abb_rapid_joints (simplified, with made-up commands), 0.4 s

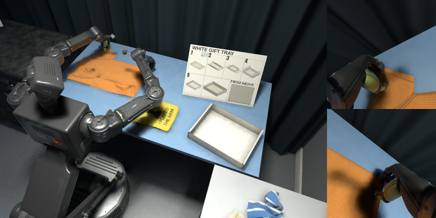R joints 86 30 -78 76 56 -75 50, 649 -163 826, -1 -1 -100, 100 -7 -1, 36, tips 15 21 124, 21 72 125, 4 73 125, -13 73 122, -27 75 109. L joints 96 10 -101 32 -104 61 -137, 741 175 826, 0 1 -100, -97 -25 0, 36, tips 15 -21 124, 21 -72 126, 4 -72 125, -12 -73 121, -27 -75 109. Torso joints 237. Base. Camera -430 -689 1892, 59 22 -78, 36 -93 1
T_ROB_R: MoveAbsJ [85.9,30.0,-77.6,76.1,55.6,-75.3,50.5], v10, fine, tool0;
T_ROB_R: g_MoveTo 36.2;
T_ROB_R: Set_thumb [14.9,21.3,123.9];
T_ROB_R: Set_index [20.9,72.4,125.2];
T_ROB_R: Set_middle [4.2,72.6,125.3];
T_ROB_R: Set_ring [-12.7,73.4,121.6];
T_ROB_R: Set_little [-27.4,74.8,108.9];
T_ROB_L: MoveAbsJ [95.6,9.8,-100.5,32.4,-103.7,61.0,-137.1], v10, fine, tool0;
T_ROB_L: g_MoveTo 36.3;
T_ROB_L: Set_thumb [14.7,-21.2,124.4];
T_ROB_L: Set_index [21.0,-72.4,125.6];
T_ROB_L: Set_middle [3.8,-72.5,125.1];
T_ROB_L: Set_ring [-12.1,-73.2,121.4];
T_ROB_L: Set_little [-27.2,-75.3,108.9];
Set_torso [236.8];
Set_base [0.0,0.0,0.0];

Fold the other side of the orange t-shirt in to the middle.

T_ROB_R: MoveAbsJ [87.6,30.5,-79.8,76.2,57.8,-73.7,50.2], v30, fine, tool0;
T_ROB_R: g_MoveTo 36.6;
T_ROB_R: Set_thumb [15.0,21.0,123.9];
T_ROB_R: Set_index [20.9,72.6,125.9];
T_ROB_R: Set_middle [4.2,73.1,126.0];
T_ROB_R: Set_ring [-12.6,72.9,121.8];
T_ROB_L: MoveAbsJ [95.8,9.6,-100.4,31.9,-103.5,61.2,-137.5], v20, fine, tool0;
T_ROB_L: g_MoveTo 36.4;
T_ROB_L: Set_thumb [14.7,-20.7,124.7];
T_ROB_L: Set_index [21.0,-72.3,125.7];
T_ROB_L: Set_middle [3.8,-72.8,124.7];
T_ROB_L: Set_ring [-12.1,-73.0,121.4];
T_ROB_L: Set_little [-27.3,-75.8,109.0];
Set_torso [227.4];
